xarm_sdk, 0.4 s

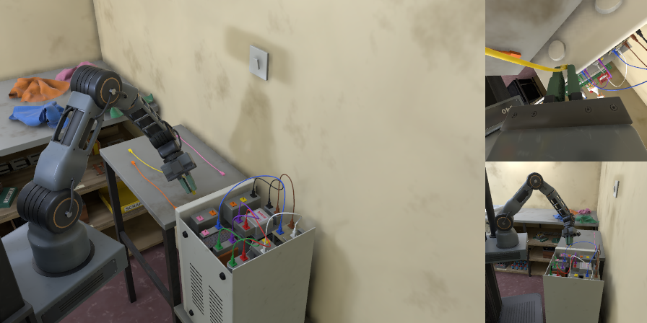R 468 -95 84, -13 -69 -72, 69 -58 43, 9. Camera -425 -899 968, 69 47 -55, 57 -82 1
arm.set_servo_cartesian([468.4, -94.6, 83.9, 148.9, 33.2, 31.4])
arm.set_gripper_position(80)

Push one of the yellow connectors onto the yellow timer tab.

arm.set_servo_cartesian([515.9, -128.5, 115.0, 148.0, 7.2, 18.4])
arm.set_gripper_position(0)
